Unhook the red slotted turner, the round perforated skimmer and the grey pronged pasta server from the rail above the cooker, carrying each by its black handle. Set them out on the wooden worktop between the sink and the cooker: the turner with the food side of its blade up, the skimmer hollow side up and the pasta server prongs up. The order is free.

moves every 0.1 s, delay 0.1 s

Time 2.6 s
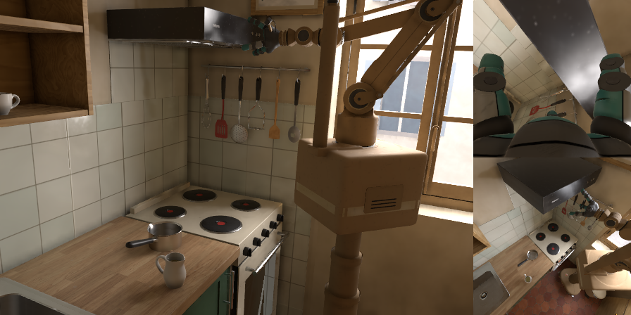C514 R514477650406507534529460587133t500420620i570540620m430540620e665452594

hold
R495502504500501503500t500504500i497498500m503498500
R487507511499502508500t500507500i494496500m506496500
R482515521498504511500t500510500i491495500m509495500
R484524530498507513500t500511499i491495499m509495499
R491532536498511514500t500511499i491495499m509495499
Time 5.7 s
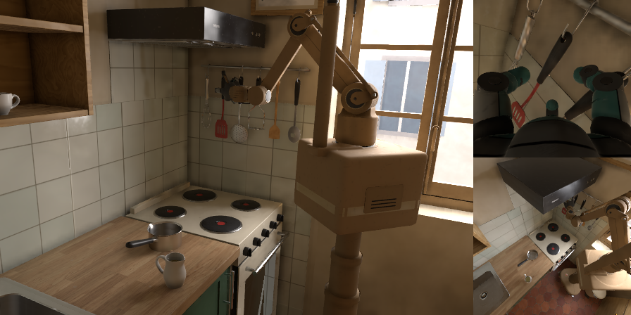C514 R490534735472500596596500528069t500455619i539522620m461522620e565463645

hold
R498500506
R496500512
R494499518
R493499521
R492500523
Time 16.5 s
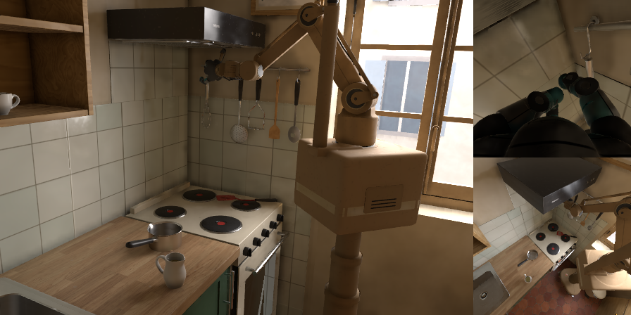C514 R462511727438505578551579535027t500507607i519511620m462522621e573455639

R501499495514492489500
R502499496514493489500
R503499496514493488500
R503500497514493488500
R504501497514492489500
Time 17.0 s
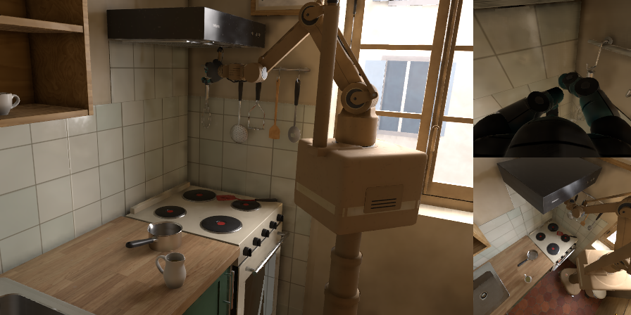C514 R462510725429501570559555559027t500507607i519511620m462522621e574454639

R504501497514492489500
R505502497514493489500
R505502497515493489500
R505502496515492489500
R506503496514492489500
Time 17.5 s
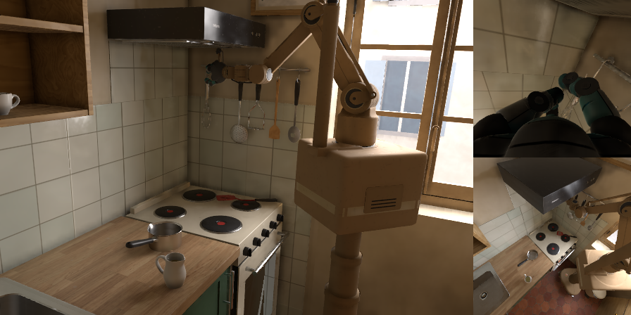C514 R464511723420500560558525577027t500507607i519511620m462522621e577453641

R506503497514493489500
R506503496514493489500
R505504496514492489500
R505504496513493491500
R504503497510494493500
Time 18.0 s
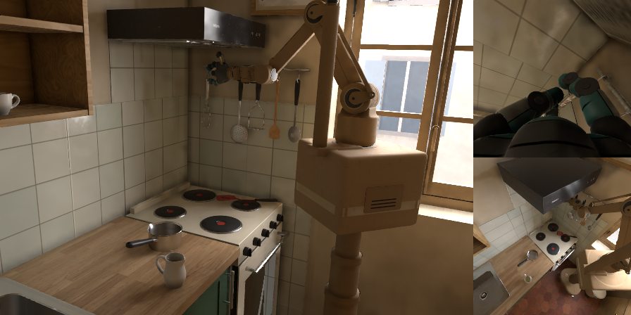C514 R466513721414503551551496586027t500507607i519511620m462522621e580452642

R503501498506496496500
R501500499
hold
hold
hold
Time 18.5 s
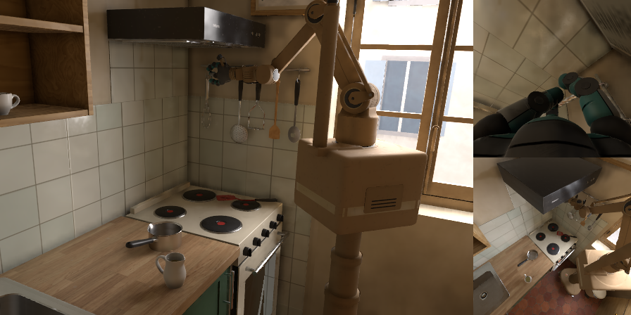C514 R468514720411505545543481588027t500507607i519511620m462522621e581451642

R501502500
R501507500e501507499
R500512500e501513499
R500517500e501518499
R500521500e500520500
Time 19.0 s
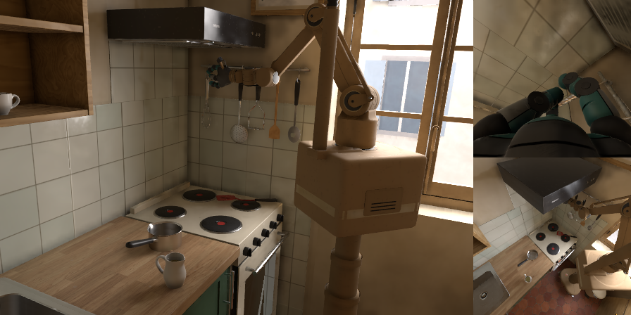C514 R467518720411505545543481588027t500507607i519511620m462522621e580454643

R501524500e499522501
R500523500e499522500
R500522500e500521500
R500519499e501519499
R501518499e501518499
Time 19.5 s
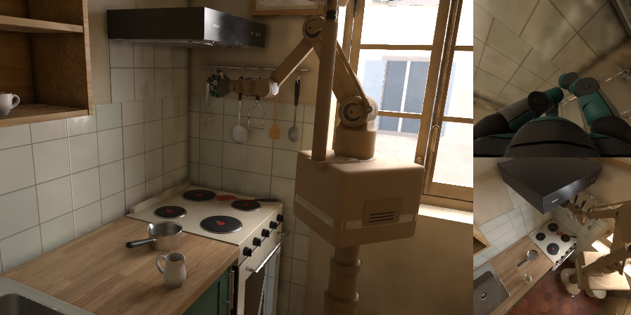C514 R467529720411505545543481588027t500507607i519511620m462522621e580465643

R501518500e501519499
R501518500e502520499
R500520500e501521499
R500520500e501521499
R500521500e500521500
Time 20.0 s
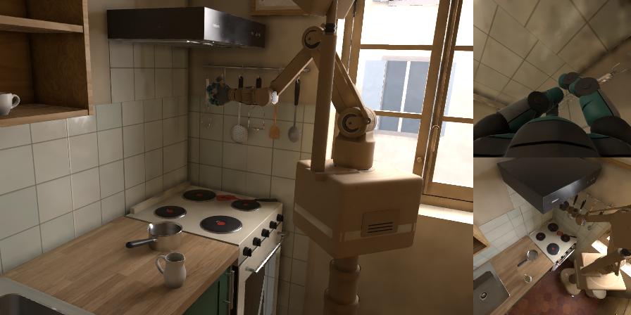C514 R468540720411505545543481588027t500507607i519511620m462522621e580475643

R501520500e501520499
R501520500e501520499
R500519500e501520499
R500520500e501520499
R500519499e501519499
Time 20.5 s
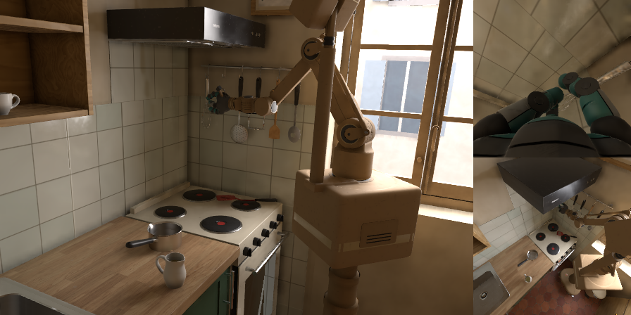C514 R468550720411505545543481588027t500507607i519511620m462522621e580486643

R501517499e502518498
R501518500e501519499
R501519500e501520499
R500520500e500521499
R500521500e501521499
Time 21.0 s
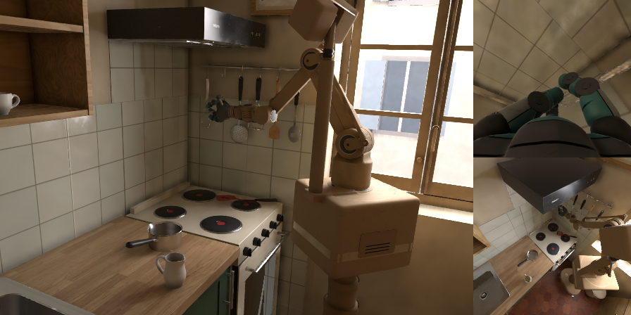C514 R468560720411505545543481588027t500507607i519511620m462522621e580496643

R500520500e500520500
R500516500e502518499
R500511500e504516496
R501506499e504510497
hold
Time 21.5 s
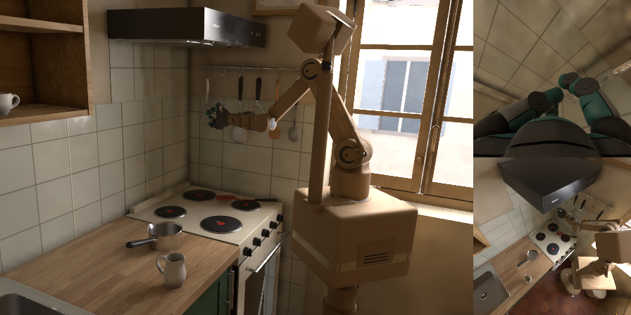C514 R467569720411505545543481588027t500507607i519511620m462522621e580505643

hold
hold
hold
R500500500
R500501500
R500505500e500505500
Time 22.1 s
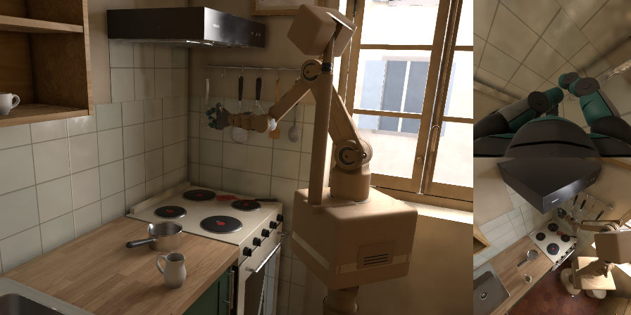C514 R468569720411505545543481588027t500507607i519511620m462522621e581506642

R500511500e501511499
R500516500e501517499
R500520500e501520499
R501524500e499522501
R501525500e499522501
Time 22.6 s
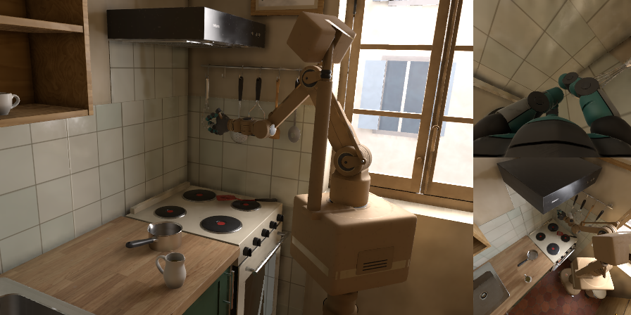C514 R467577720411505545543481588027t500507607i519511620m462522621e580513643

R500522500e499521500
R500519500e501520499
R500519500e501520499
R501519500e501520499
R501521500e501521499
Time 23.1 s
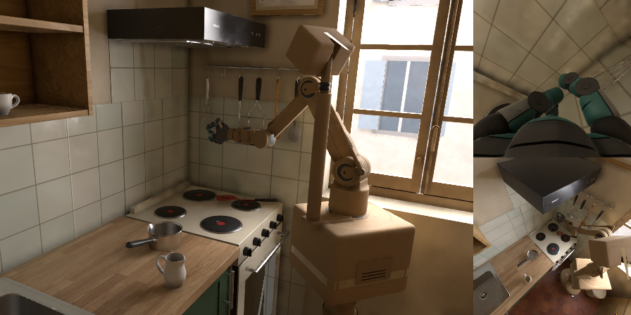C514 R468588720411505545543481588027t500507607i519511620m462522621e580523643

R500520500e501521499
R500520500e501520499
R500519499e501519499
R501519499e501519499
R500519500e501520499
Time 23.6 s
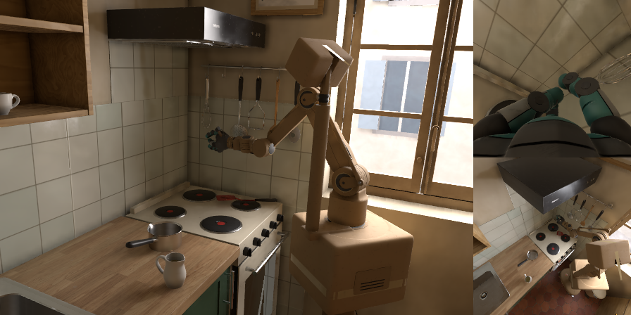C514 R468599720411505545543481588027t500507607i519511620m462522621e580534643

R500519500e501520499
R500520500e501520499
R501519500e501519499
R501518500e501519499
R500519500e501520499
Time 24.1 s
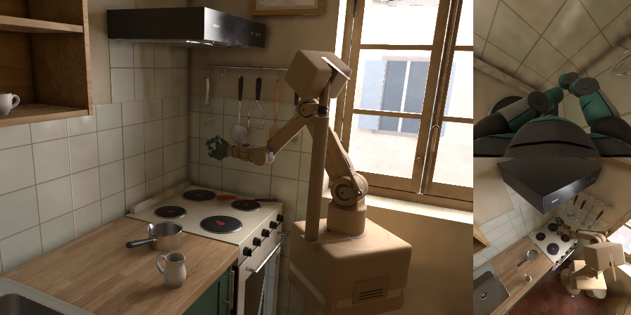C514 R468609720411505545543481588027t500507607i519511620m462522621e580544643

R500519500e501520499
R500519500e501520499
R501520500e501520499
R501520500e501520499
R500518500e501519499
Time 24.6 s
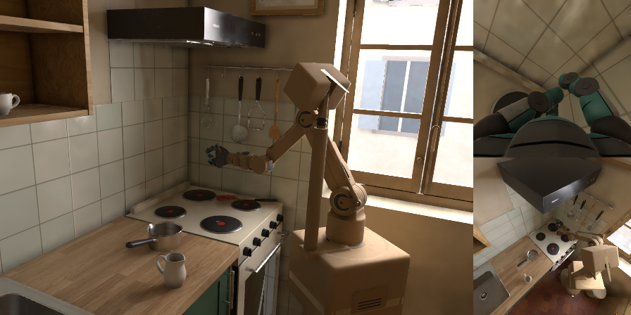C514 R468619720411505545543481588027t500507607i519511620m462522621e580554643

R500514499e503517497
R500508499e504512497
Re503506498
hold
hold
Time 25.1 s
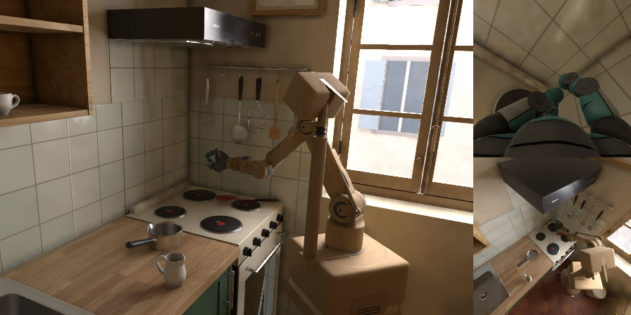C514 R468624720411505545543481588027t500507607i519511620m462522621e581561642

hold
Rt500494505i504502502m498501501
Rt500473517i518511506m489506503
Rt500449520i536521504m479512502
Rt500430512i544525499m472516499
Rt500436499i538522494
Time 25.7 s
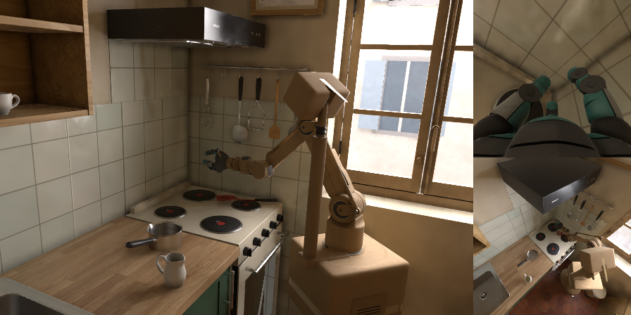C514 R468624720411505545543481588063t500476625i538522626m450529624e581561642

Rm484509496
Rt500477493
Rt500490496
hold
R501501499503499498500
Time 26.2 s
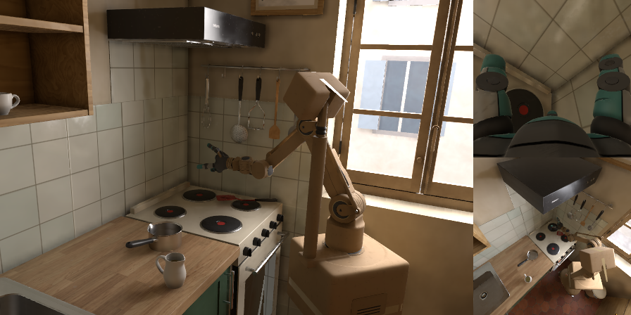C514 R468624720411505545543481588133t500421621i569540620m430540620e581561642

R503502497506496495500
R504503495510494492500
R505504494513492490500
R504505493514491490500
R505505493514491490500
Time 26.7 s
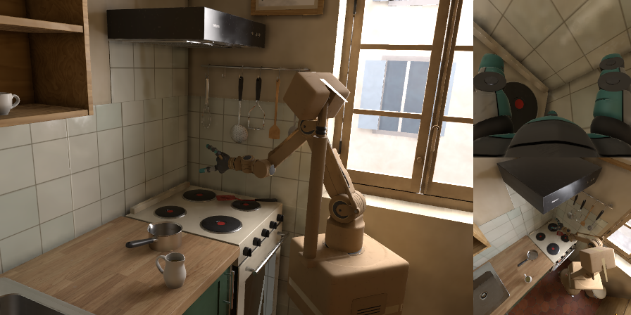C514 R469626718408510538532463587133t500420620i570540620m430540620e582561642

R505506493514491489500
R505506492514491489500
R505506492514490490500
R505505492514490490500
R506506492513490490500
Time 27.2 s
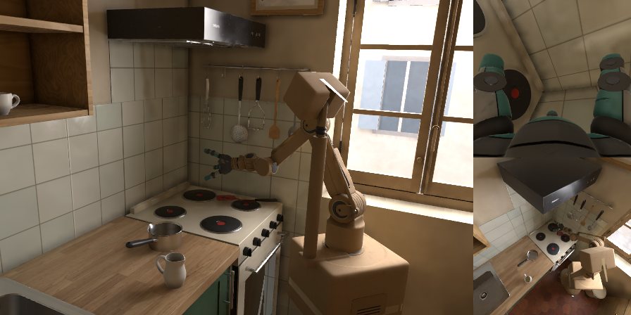C514 R471629714405520526508438578133t500420620i570540620m430540620e585559642

R506507491513490490500
R506507492513489490500
R506507492513489490500
R507507492513489490500
R508507491513489491500
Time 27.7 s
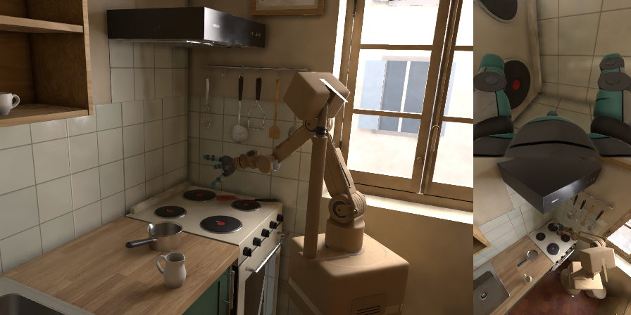C514 R474633709407533514482422560133t500420620i570540620m430540620e587558641

R508508491513489491500
R508508492513489491500
R509509493513488490500
R510509493513488490500
R510509493513488491500
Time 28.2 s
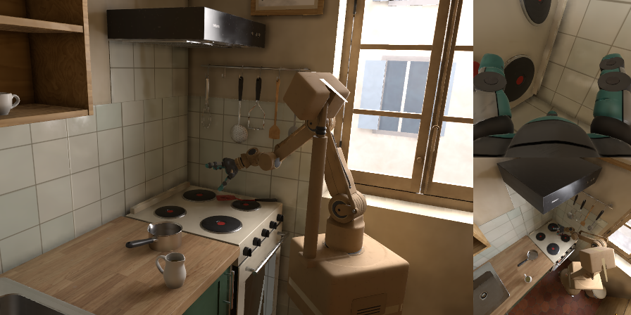C514 R479637705412547505458416535133t500420620i570540620m430540620e589557640

R511508492513488491500
R512509493512487491500
R512509494512487491500
R512510494512487491500
R513509493512487491500
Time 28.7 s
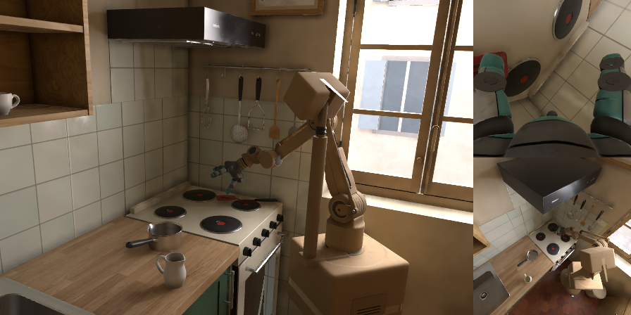C514 R484642701420560498440420505133t500420620i570540620m430540620e591556639

R514509494511487491500
R514509495511487491500
R515510496511487491500
R515510495511486491500
R516509496511486491500
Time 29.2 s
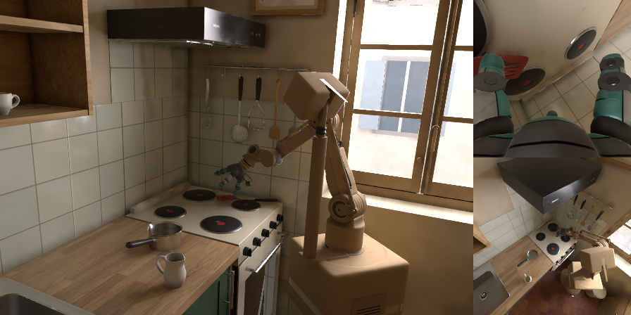C514 R492647698432573493430433474133t500420620i570540620m430540620e592555638

R516509497511486491500
R518509497510486491500
R518509497509485490500
R519508498509485490500
R519508499509485491500
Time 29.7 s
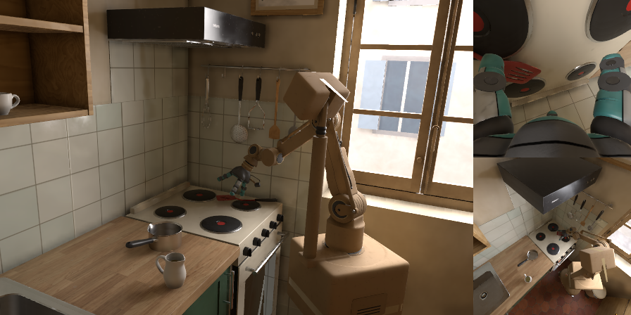C514 R500652696447585491431452445133t500420620i570540620m430540620e593555637

R520508500509485491500
R520508501508485490500
R520507501508484490500
R521507502508484490500
R522507503507484490500
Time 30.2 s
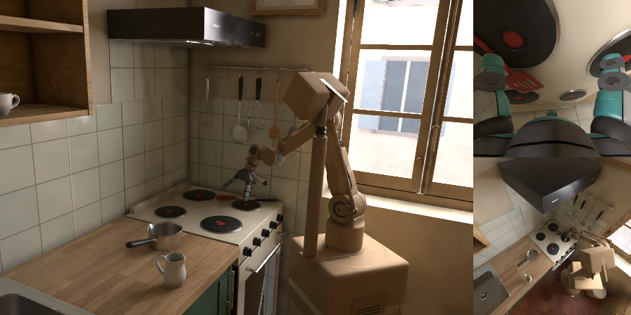C514 R511656696465593492444472422133t500420620i570540620m430540620e594554636

R522507504506485490500
R523506506506484490500
R524506508506484489500
R526507511505484489500
R527509515504484489500
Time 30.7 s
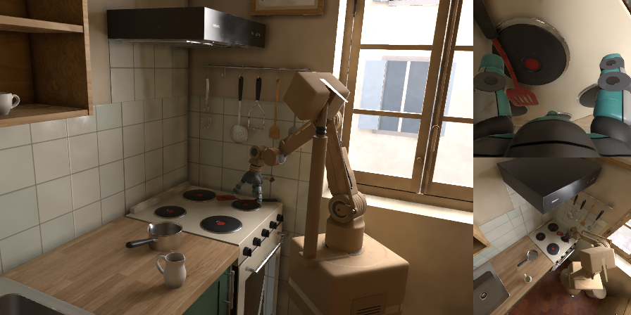C514 R523660699484599495465490407133t500420620i570540620m430540620e595554636

R526510520503487491500
R523511524502491493500
R515508519501495496500
R506504509
hold
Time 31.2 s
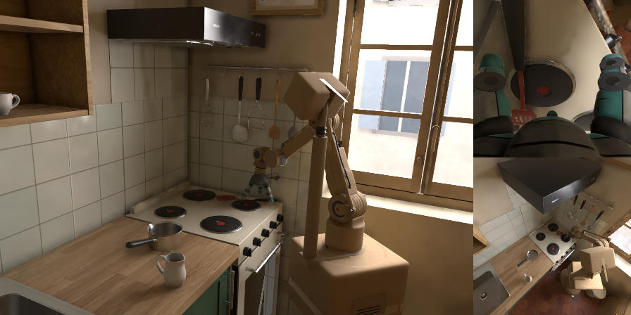C514 R534665708497600496481496402133t500420620i570540620m430540620e593556641

R500499500
hold
hold
R501503501
R501507502
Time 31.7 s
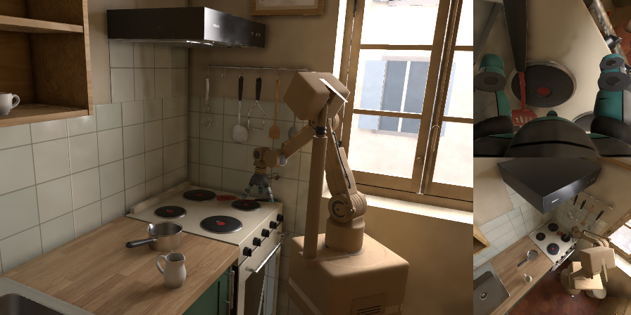C514 R534665708497600497481496402133t500420620i570540620m430540620e593556642

R501510504
R501511504
R502512503
R501513500
R501510496
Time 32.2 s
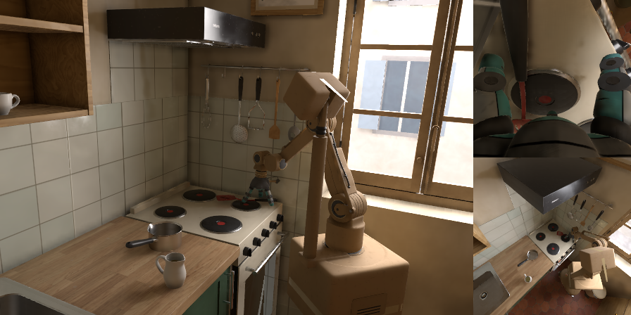C514 R535671710497600497481496402133t500420620i570540620m430540620e591558645

R501506491500501500500
R501502488500502500500
R500501486500503500500
R501500486500503500500
R501500486500503500500
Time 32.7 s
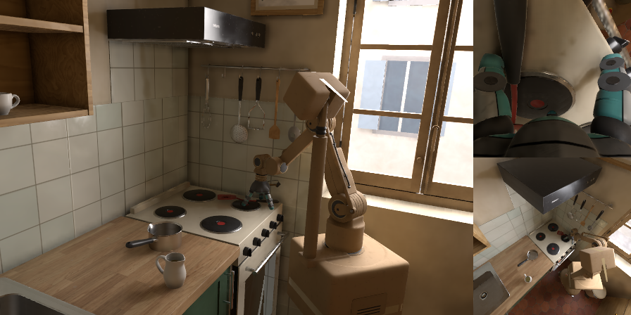C514 R535673705497600497478496403133t500420620i570540620m430540620e591558644

R501500488
R501500491500502500500
R501499495
hold
hold
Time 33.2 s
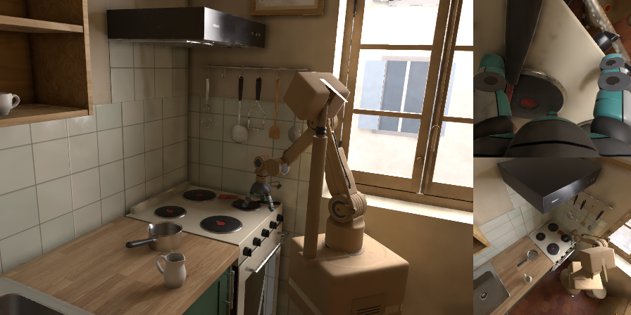C514 R535673700497600497475497403133t500420620i570540620m430540620e592557641

R500500500
Rt500502500i499499500m502499500
R503499502501499499500t500505500i496497500m505497500
R505499504t500508500i493496500m507496500
R507499505501499499500t500510500i491495500m508495499
R507498505502498500500t500511499i491495499m508495499
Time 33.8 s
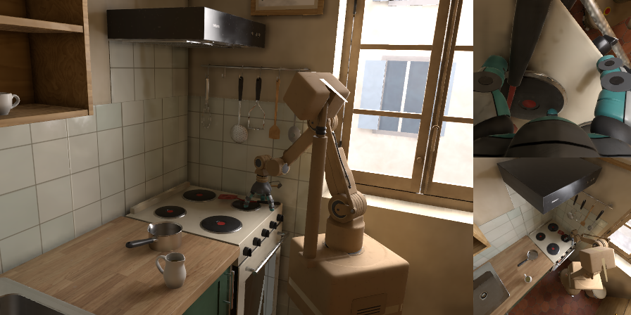C514 R536673701497600498476498403130t500424620i565538620m435537621e592557641

R508498505502498500500t500511499i491495499m508495499
R508498505502498499500t500511499i491495499m509495499
R507499506502499499500t500511500i491495500m510495500
R507499506502499499500t500511500i490494500m510494500
R508499505502498499500t500512500i489494500m511494500
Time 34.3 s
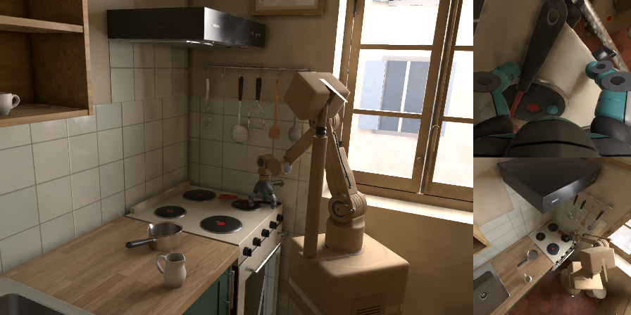C514 R540672704499600501478501402100t500440619i553530619m447530619e593556641

R508499505502498499500t500512498i490494499m510494499
R507500506502498499500t500512496i490494497m510494497
R507500506502498499500t500511493i490494494m510494494
R507500506t500511492i490494493m510494493
R508499505502499499500t500507495i490494492m510494492
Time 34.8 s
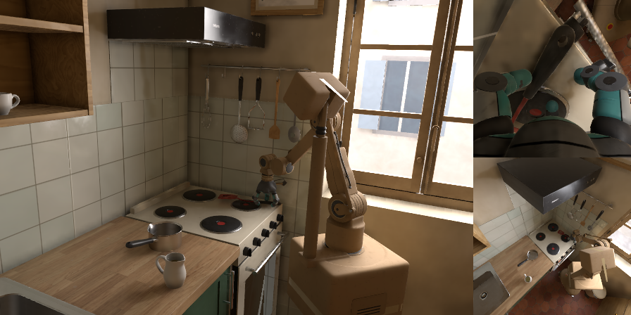C514 R544672707500600505482505402063t500459615i537521616m463521616e595556641

R508499505502498499500t500505496i495497496m505497496
R507500505502498499500t500504498i496498497m504498497
R507500506502498500500t500501499i499499499m501499499
R506500505502499500500t500505497i494496496m506496496
R504499502t500502500i498499499m502499499
